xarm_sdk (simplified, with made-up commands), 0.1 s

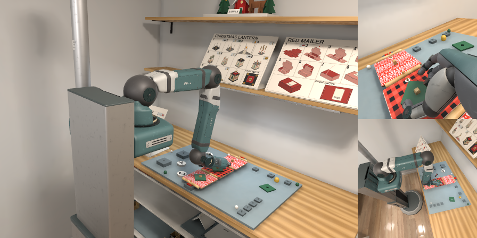R 567 1 940, 59 51 -62, 63 -78 -4, 39, tips 15 9 116, 16 84 117, 6 44 73. Base. Camera -484 -718 1582, 68 66 -30, 71 -70 5
arm.set_servo_cartesian([567.3, 1.2, 940.3, -176.5, -51.5, 36.1])
arm.set_gripper_position(350)
arm.move_thumb(15.1, 9.5, 115.9)
arm.move_index(15.6, 84.3, 116.9)
arm.move_middle(6.5, 43.6, 73.4)
base.move(0.0, 0.0, 0.0)

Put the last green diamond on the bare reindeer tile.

arm.set_servo_cartesian([573.8, -20.8, 955.9, -177.2, -42.0, 39.2])
arm.set_gripper_position(351)
arm.move_thumb(15.0, 9.3, 115.8)
arm.move_index(15.6, 84.0, 117.0)
arm.move_middle(6.5, 43.7, 73.5)
